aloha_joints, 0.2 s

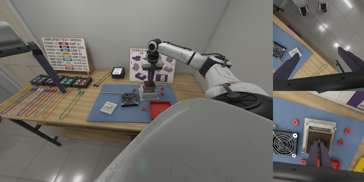R joints 53 76 -47 86 81 -97 -132, 429 -525 132, 0 0 -100, -67 -75 0, 7. L joints 125 11 -98 77 124 -97 66, 441 15 363, 0 0 -100, 0 100 0, 128. Torso joints 395. Base. Head -47 43. Camera 127 -60 550, 50 -53 -68, -73 -69 0
[2.189, 0.185, -1.718, 1.342, 2.166, -1.686, 1.147, 1.00, 0.931, 1.329, -0.815, 1.504, 1.420, -1.687, -2.303, 0.05, 0.395, 0.000, 0.000, 0.000, -0.812, 0.749]

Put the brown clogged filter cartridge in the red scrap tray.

[2.189, 0.186, -1.718, 1.342, 2.166, -1.686, 1.148, 1.00, 0.884, 1.455, -0.797, 1.680, 1.509, -1.667, -2.211, 0.00, 0.395, 0.000, 0.000, 0.000, -0.812, 0.749]
